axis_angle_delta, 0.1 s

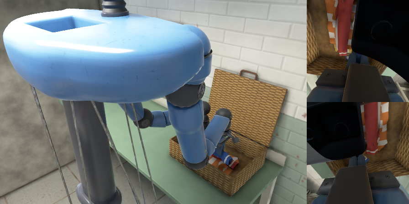R 527 -113 952, 5 0 -100, 100 -4 5, 6. L 532 7 945, 5 0 -100, -100 3 -5, 15. Base. Camera -385 -594 1772, 60 65 -47, 72 -69 -3

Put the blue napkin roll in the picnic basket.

right position: 0.0 -0.1 -2.6; rotation: -0.17 0.83 0.53 0.9; gripper: 0.7
left position: 0.1 -0.1 -2.6; rotation: -0.09 0.99 -0.06 1.0; gripper: 1.4
base: 0.0 0.0 0.0
